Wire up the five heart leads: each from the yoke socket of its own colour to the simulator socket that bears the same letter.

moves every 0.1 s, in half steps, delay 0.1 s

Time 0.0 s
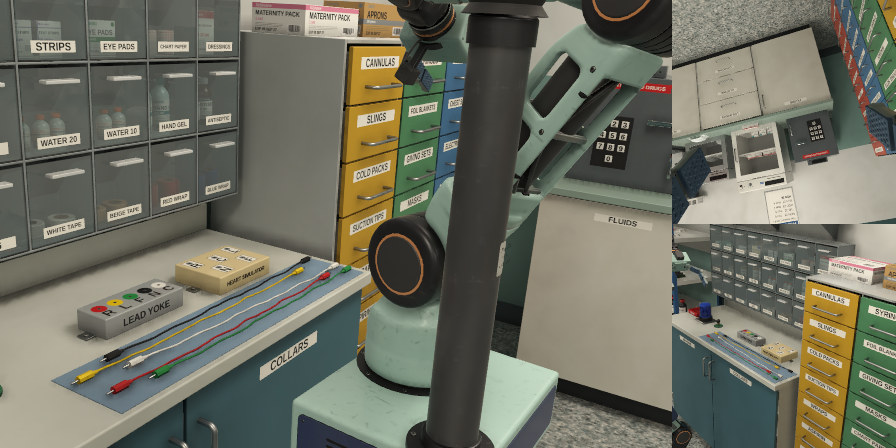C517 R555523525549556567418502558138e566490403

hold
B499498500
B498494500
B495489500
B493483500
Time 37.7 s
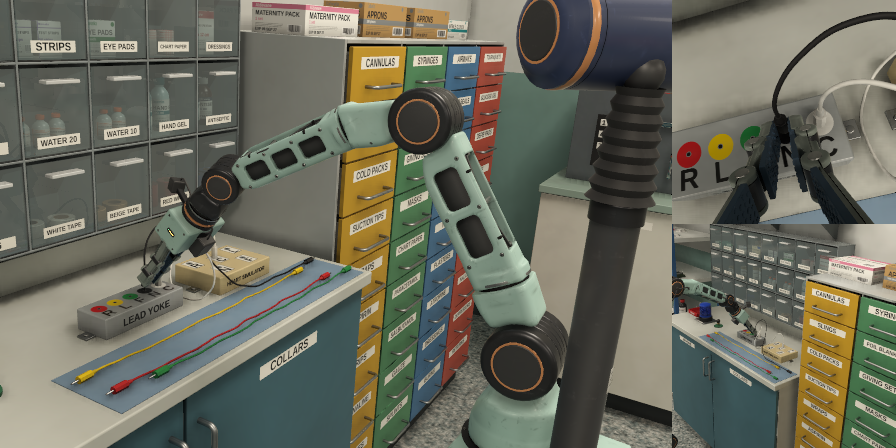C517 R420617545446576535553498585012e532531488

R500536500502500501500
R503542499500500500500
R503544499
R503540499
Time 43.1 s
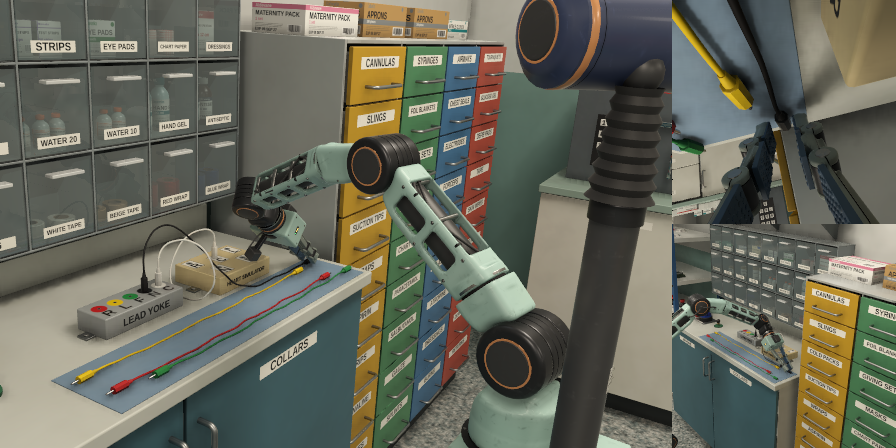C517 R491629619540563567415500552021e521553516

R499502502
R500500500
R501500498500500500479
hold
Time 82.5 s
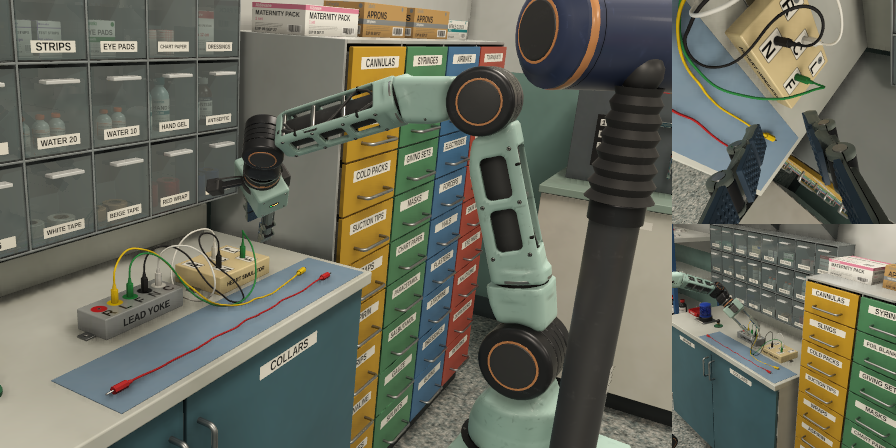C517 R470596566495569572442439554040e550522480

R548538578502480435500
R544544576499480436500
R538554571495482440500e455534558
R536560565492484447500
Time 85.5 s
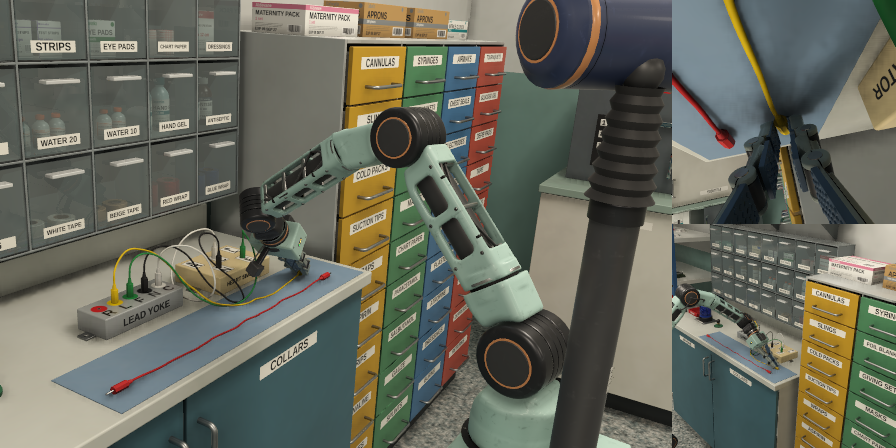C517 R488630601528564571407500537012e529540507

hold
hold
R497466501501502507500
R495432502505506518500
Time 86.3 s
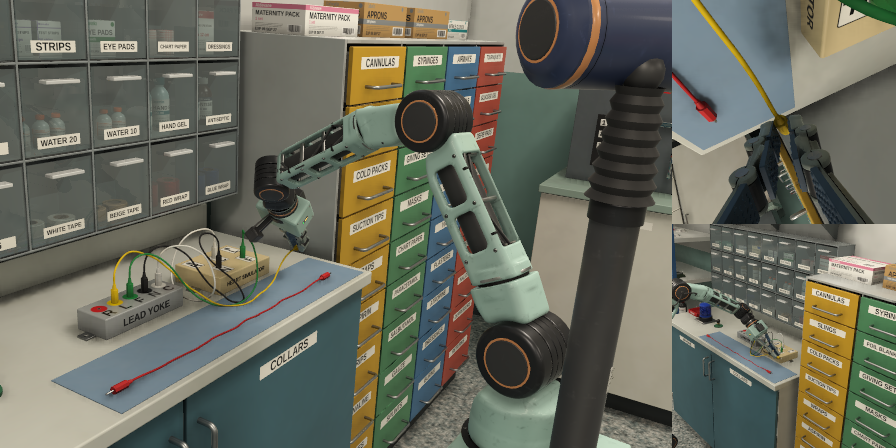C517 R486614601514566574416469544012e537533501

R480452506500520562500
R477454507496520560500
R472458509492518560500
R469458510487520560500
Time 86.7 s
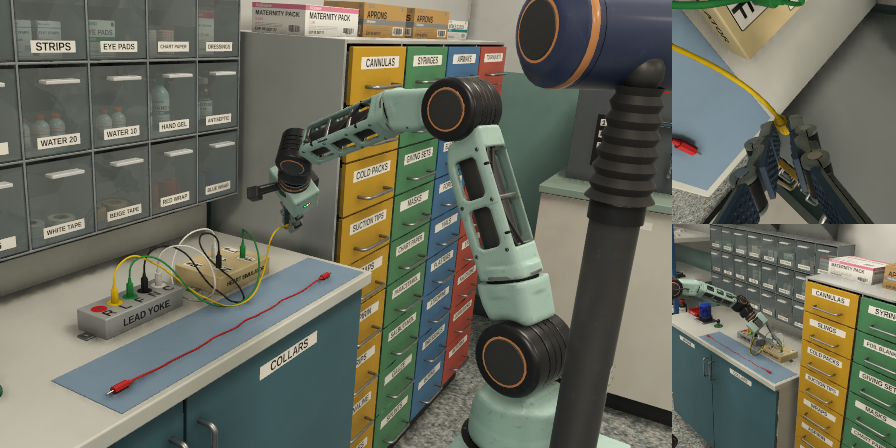C517 R481603602494569572445437555011e546528496

R465462512482520558500
R461466513478522556500
R458470514475522554500
R456472515472522551500
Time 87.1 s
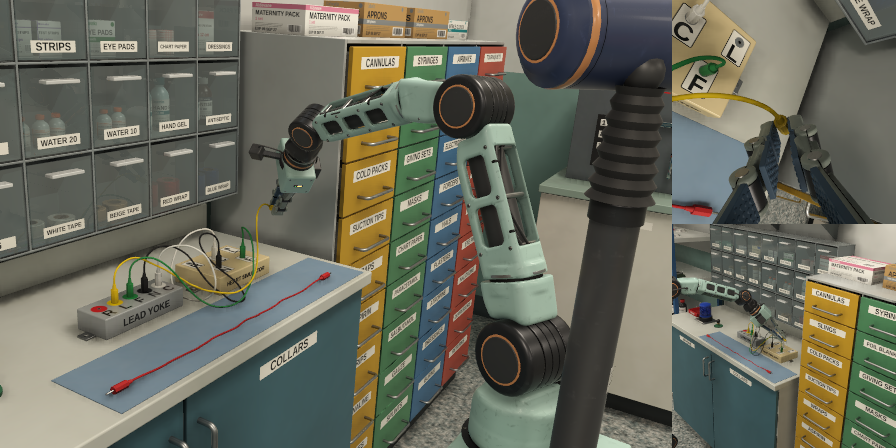C517 R473595605474572564486431571011e551527497

R453476515468524549500
R449482514464524547500
R447486515462524544500
R446494517459526540500
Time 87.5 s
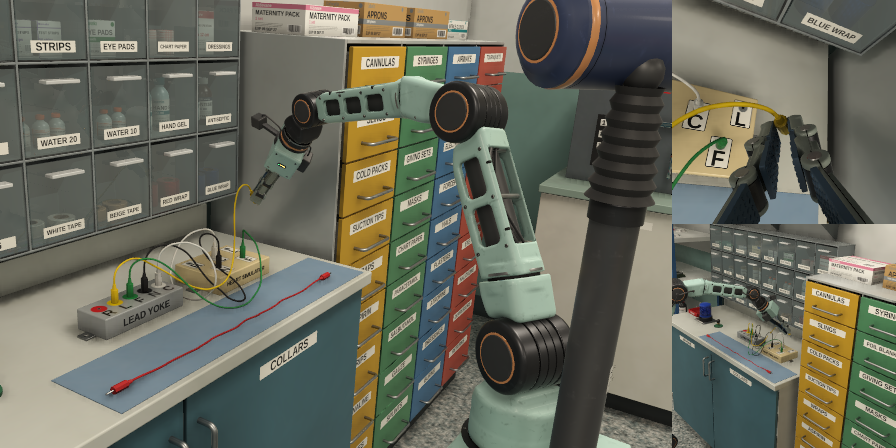C517 R463590608458575552522453585011e551530505

R448512516456526537500
R454530514455526534500
R466554511461522526500
R478574505472516518500
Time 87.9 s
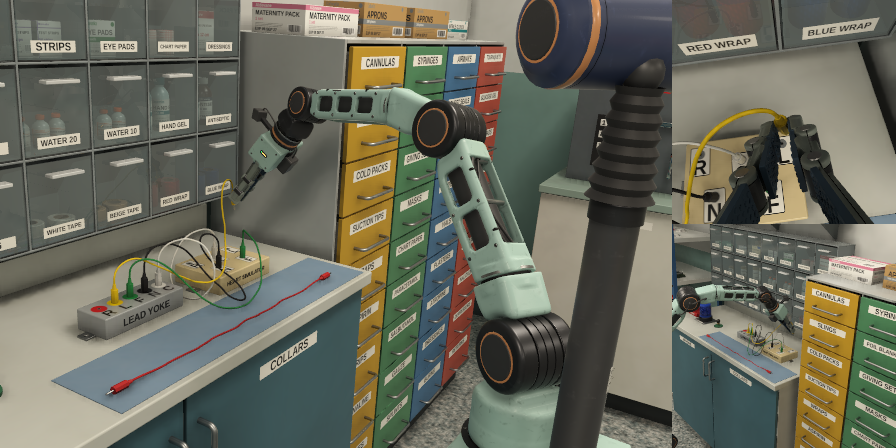C517 R453593610448577538545487588011e547539518

R490574502487508509500
R497564501
R500548500
R501532498
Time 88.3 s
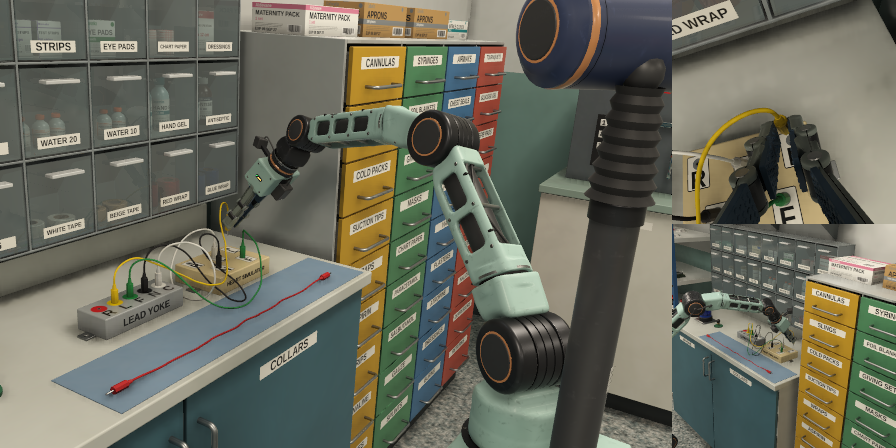C517 R450608611444577531552503585011e546544524

R501514498
hold
hold
hold
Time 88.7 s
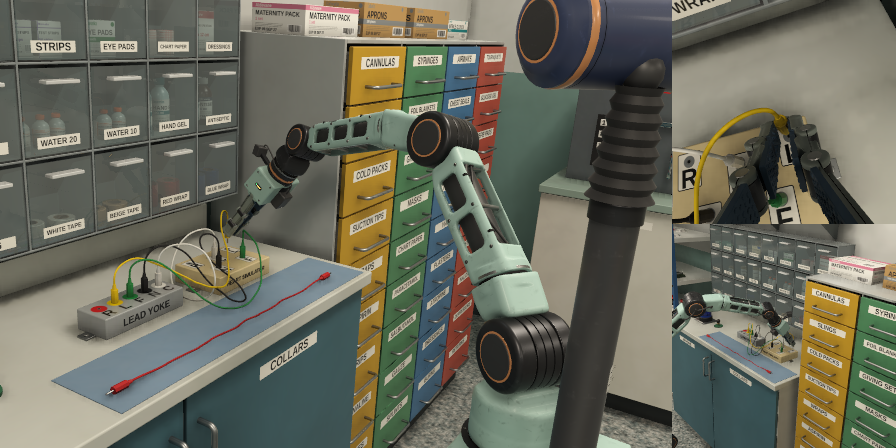C517 R449613611444577531552503585011e546545524

R498508499
R498518499499500502500
R498520499
R500516500
R500514500
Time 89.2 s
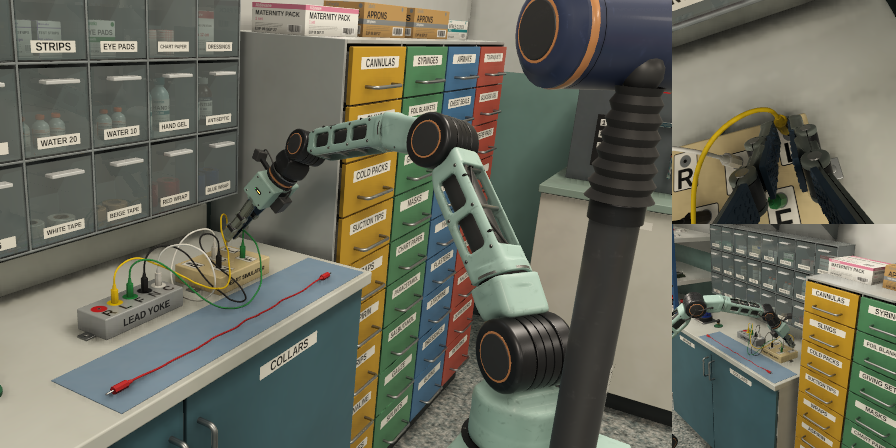C517 R449615611444577531552504585011e546545525

R502512501
R500510500
hold
hold
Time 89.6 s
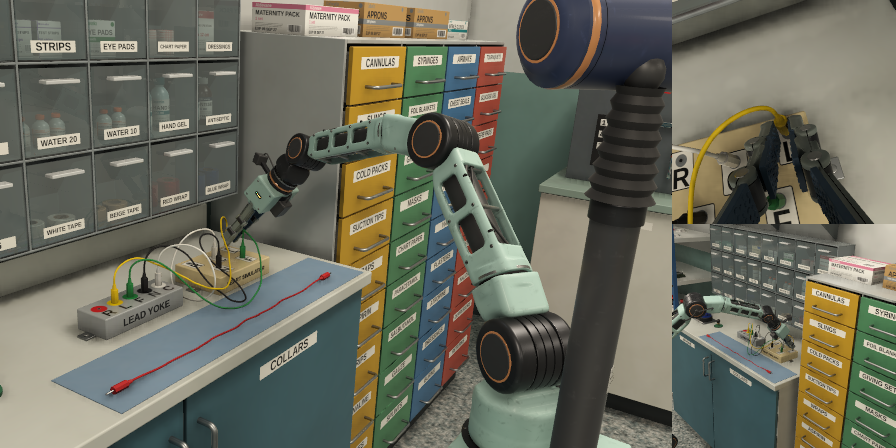C517 R449617611443576531552504585011e546545525

R500518500500500500500
R503530499501500503500
R503536499
R501544498498500499500
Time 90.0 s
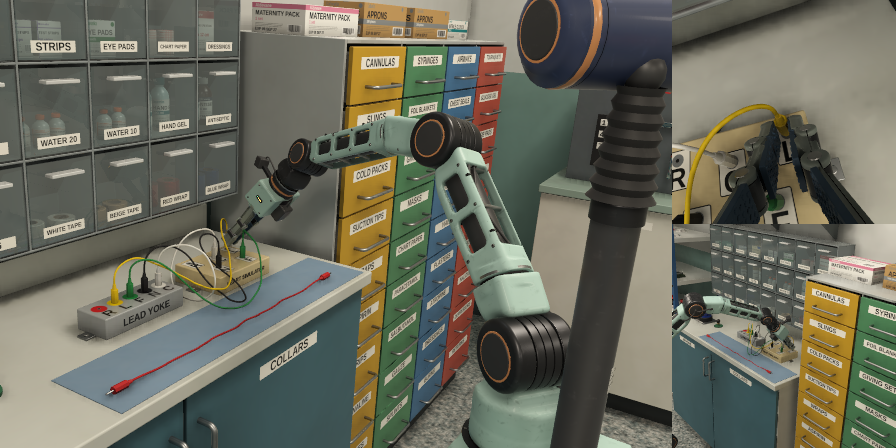C517 R449619611441574533552503585011e547545526

R500542500
R500536500
R500524500
R500512500491500491500
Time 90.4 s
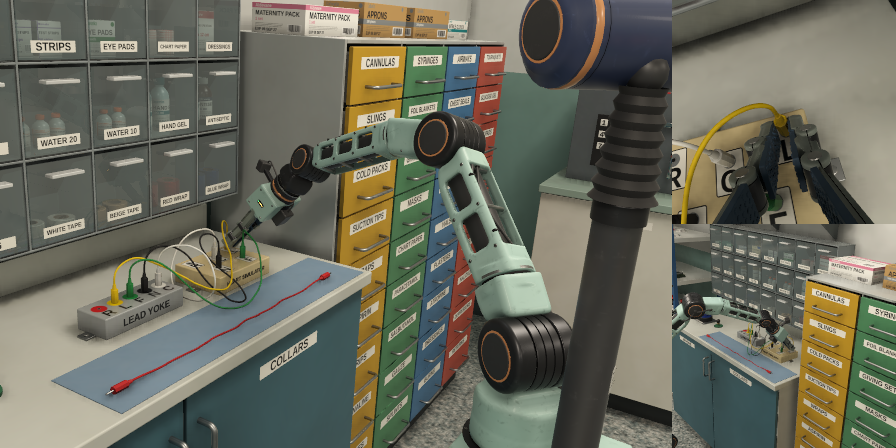C517 R449620611440572534552503585011e548545526

R500502500492500489500
R500496500
R500496500
hold
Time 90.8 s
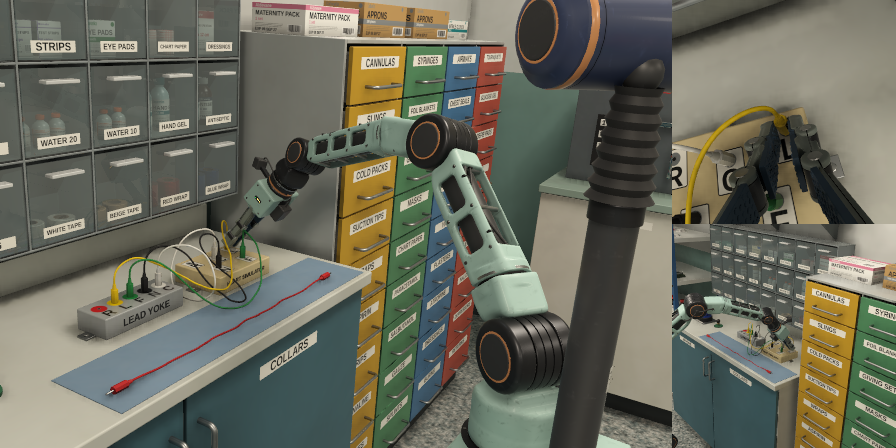C517 R449620611444577531552504585012e546546526

hold
R500498500500500500511
R504496497
R521476488
R541448477
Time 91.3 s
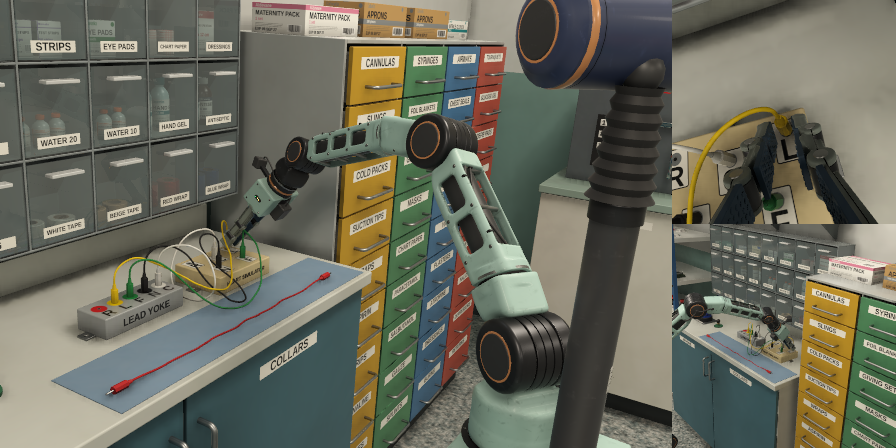C517 R449619611444577531552504585019e546546525

R556422469505496498500
R561414464512492493500e550446442
R553426467528486482500e535448430
R542442471542480471503e515454425
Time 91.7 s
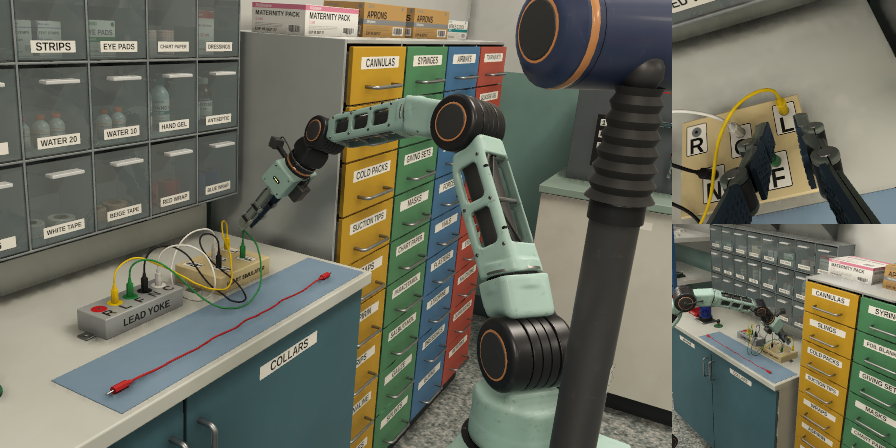C517 R461604605445576534550498586023e555535516

R535456472546478464500
R540464472546478460506
R539476468541476455500
R539488463536478451504
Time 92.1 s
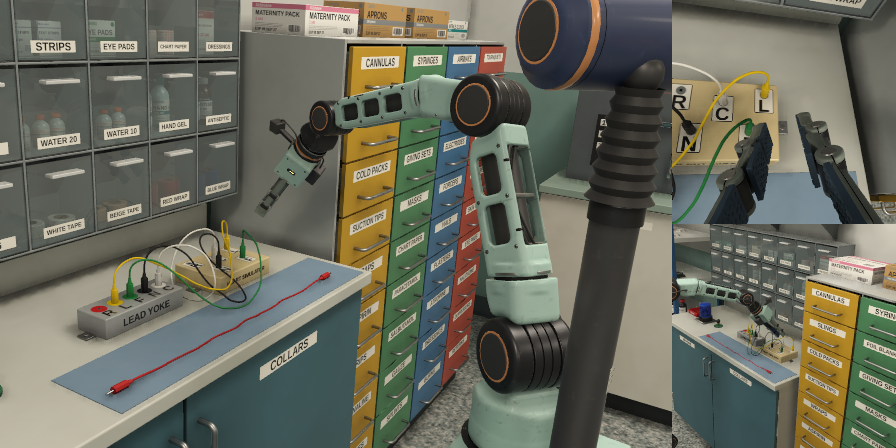C517 R469595600455575549534464587028e558526499

R541496464534480447500
R540502461530480446504
R539510463525482443500
R538514465518482442500
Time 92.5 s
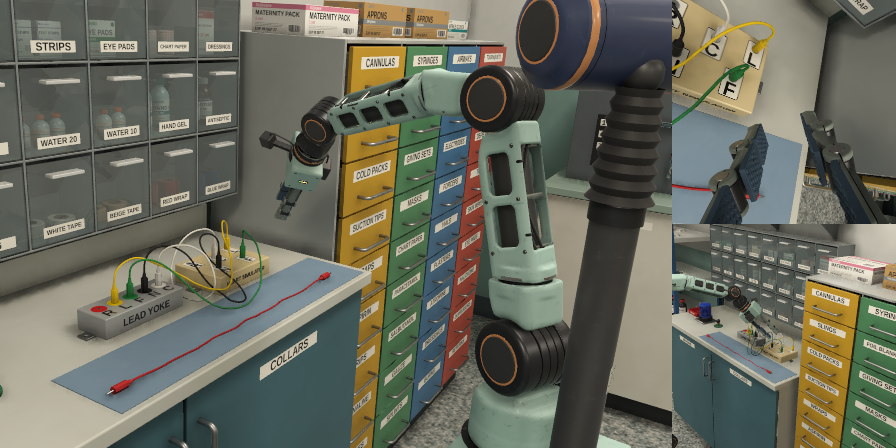C517 R479592591475572565495432573039e558522486

R537520469513482440500
R536528475509484438500
R531536486505484438500
R529544496499484436500
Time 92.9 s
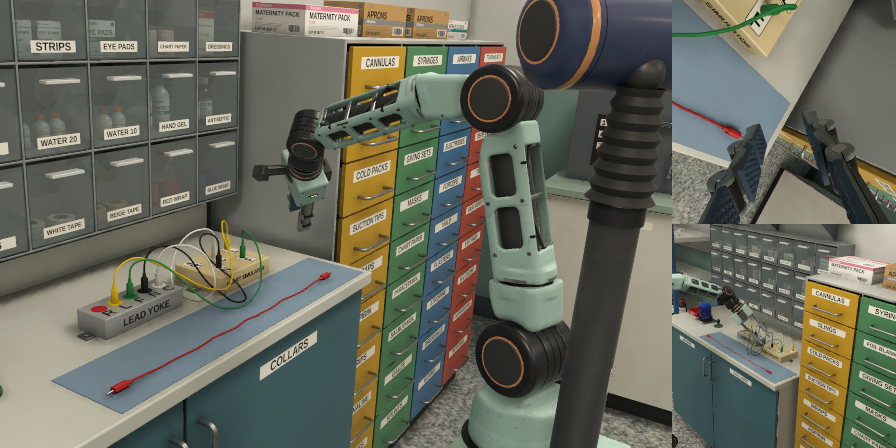C517 R488596584498570572455435562039e556522484

R524546505494486438500
R521548512489486439500
R517546517486486445500
R516544518484488448500
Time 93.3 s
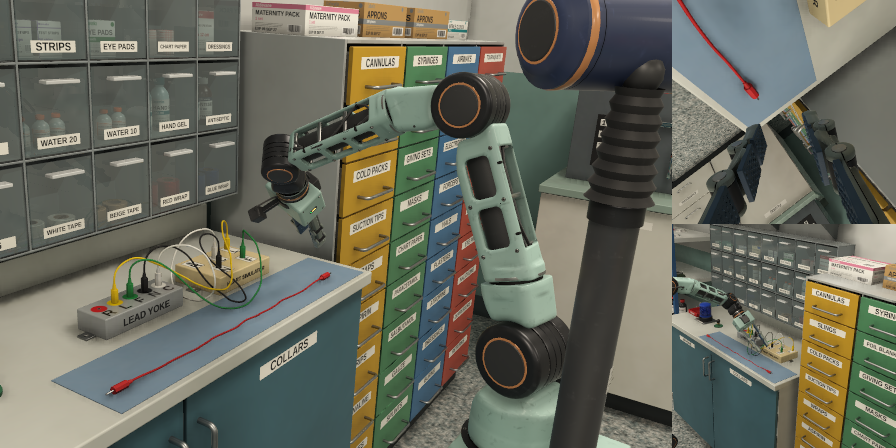C517 R493606585522567570424467556039e547526492

R515546520486492460500
R514546522489494473500
R513536519493496486500
R509526513e497510521
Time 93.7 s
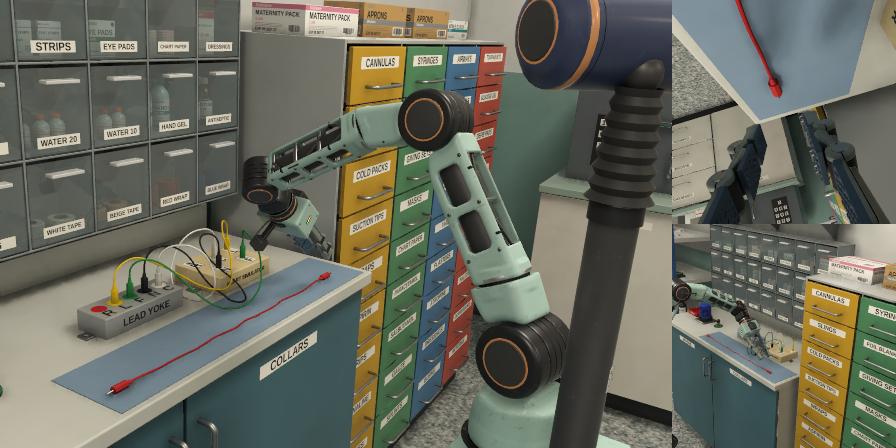C517 R496614588537565566415496553039e537533502

R506512507
hold
hold
hold
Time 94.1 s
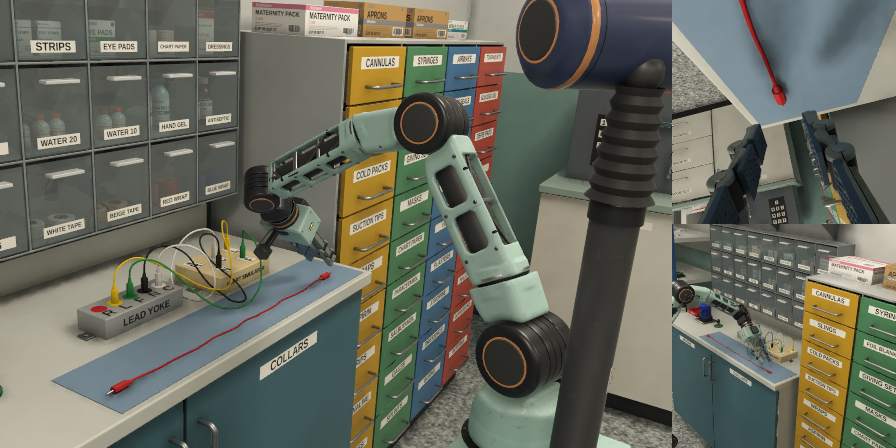C517 R498619591539565565414500552039e537535504

R505512509500502500490
R509524518500502500482
R510532520
R509530513499502502500
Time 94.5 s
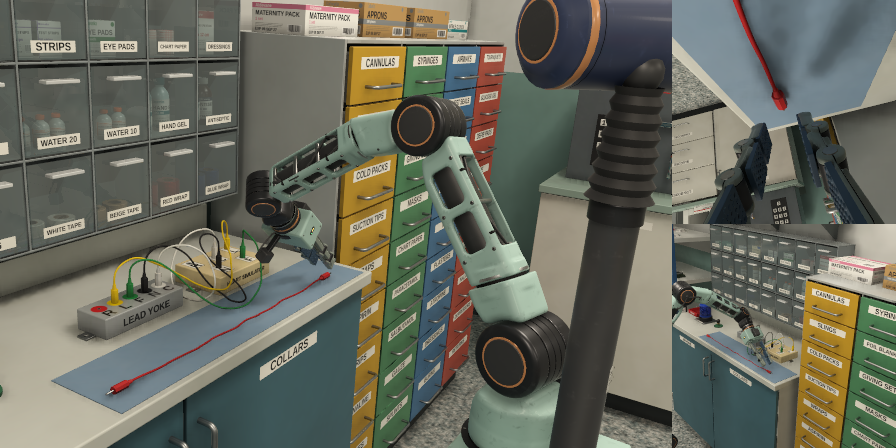C517 R499622594540565565415500552023e536536506

R506528507
R502526505
R501518503
R502510501
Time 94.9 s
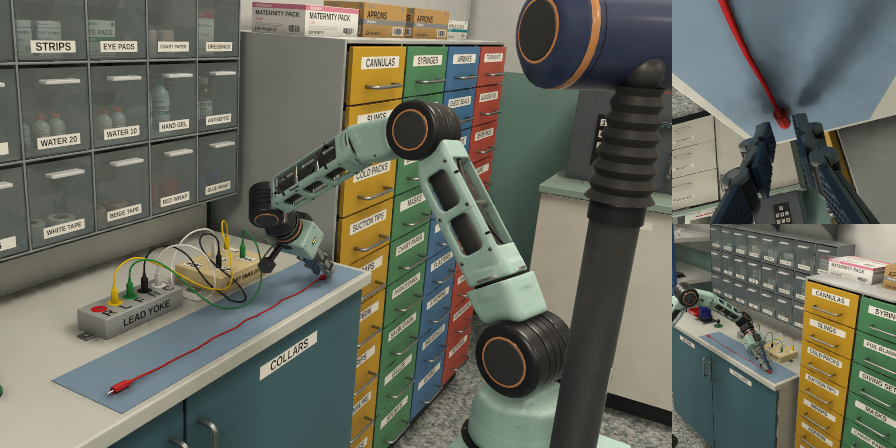C517 R500628595540565564415500553021e535538508

R500506500
R500504500
hold
R500500500500500500479
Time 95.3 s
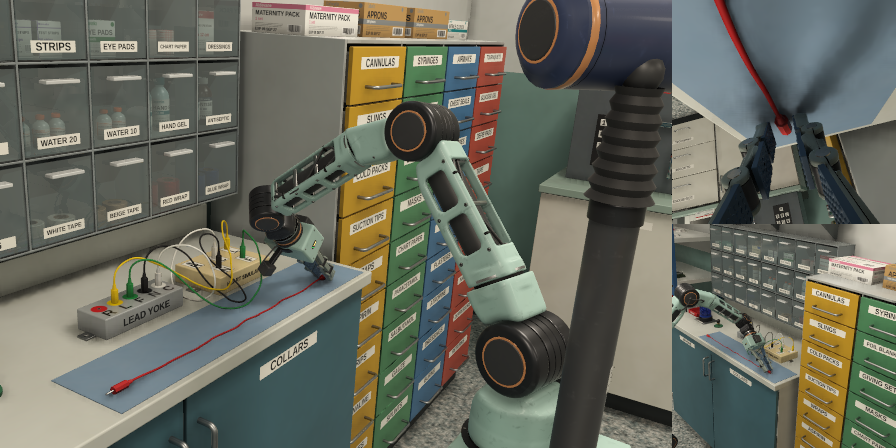C517 R500630595540565564415500553021e535539509

hold
hold
hold
hold
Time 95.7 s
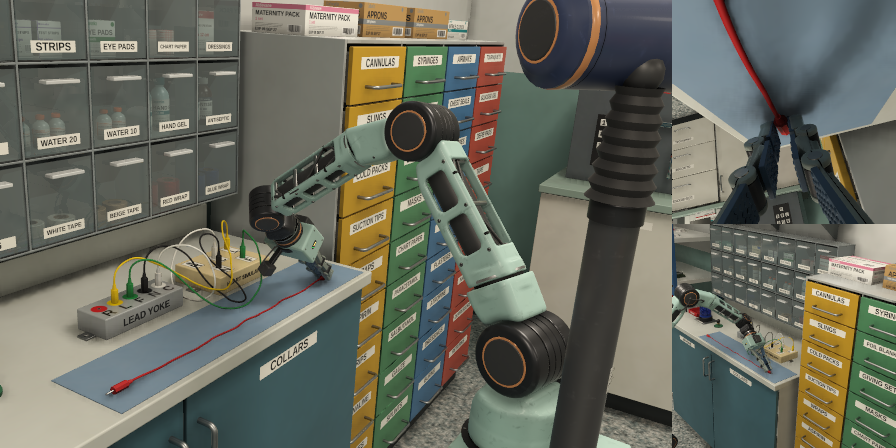C517 R500630595540565564415500553012e534539509

hold
hold
hold
R496464498503500504500
R490428498507502512500
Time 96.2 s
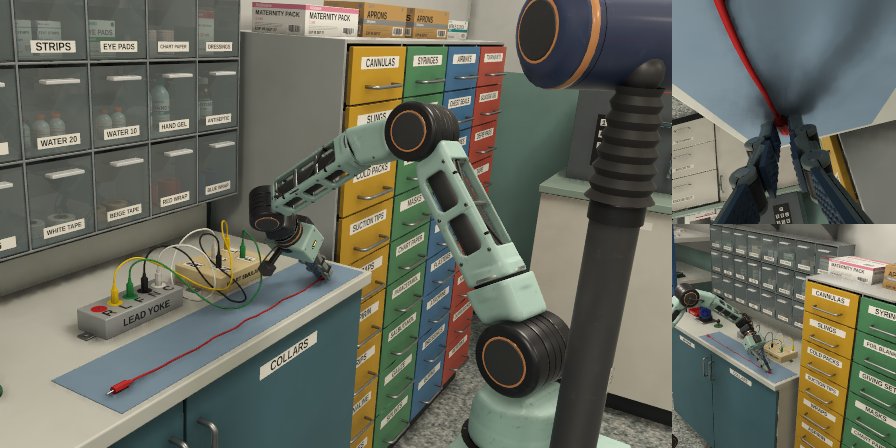C517 R500630595540565564415500553011e534539509

R479414492514506531500
R472422494518512546500
R464430492518514557500
R458442491516514560500
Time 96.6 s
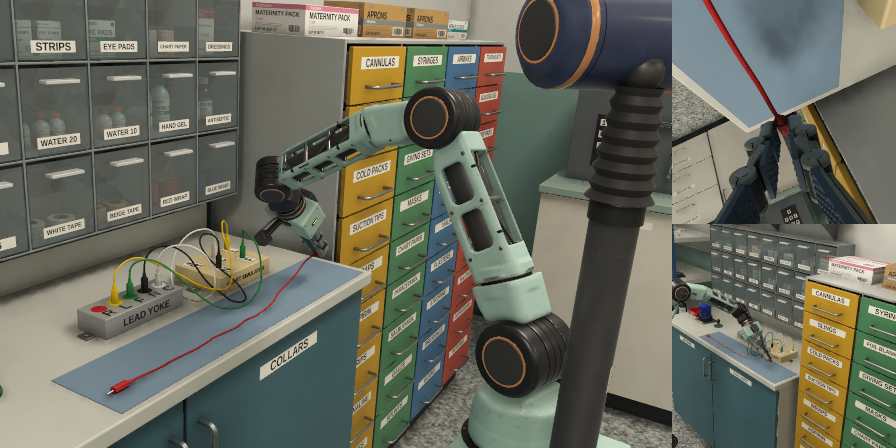C517 R496613594529567569420477556011e542531501

R451450490511516561500
R447454491504516562500
R443458491500514562500
R440462492495514562500
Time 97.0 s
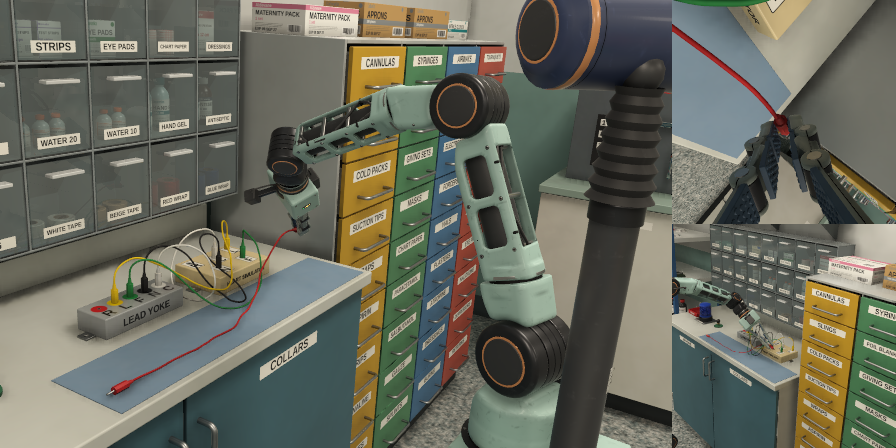C517 R486602592506569572447441561011e549526493

R435468492490516559500
R434472491485518559500
R430476489479518559500
R432478490476518555500
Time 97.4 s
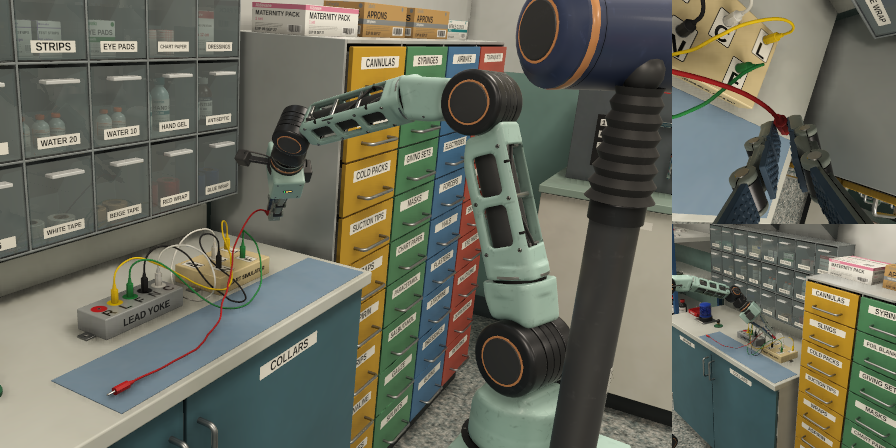C517 R472594590482571568487430570011e552524491

R428482493471518553500
R425484491467518551500
R425490491463520547500
R423498490459520545500
